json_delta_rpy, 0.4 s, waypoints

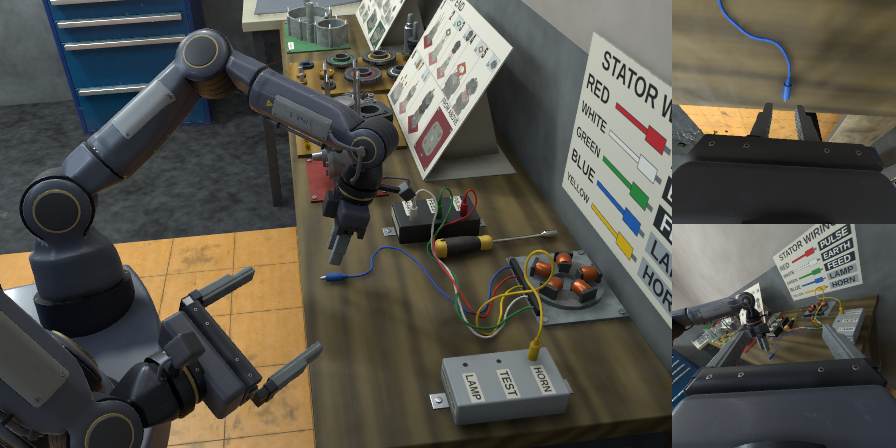R 339 -228 251, 86 51 -7, 44 -80 -40, 110. L 495 89 66, -30 7 -95, -22 -98 -1, 32. Camera 280 -736 737, 21 78 -58, 96 -29 -4

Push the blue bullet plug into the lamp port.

{"right": {"position": {"x": 0.1, "y": 0.0, "z": 0.0}, "rotation": {"roll": 0.0, "pitch": -0.1, "yaw": 0.0}}, "left": {"position": {"x": -2.2, "y": -4.1, "z": -26.3}, "rotation": {"roll": 2.4, "pitch": 11.8, "yaw": -0.1}}}
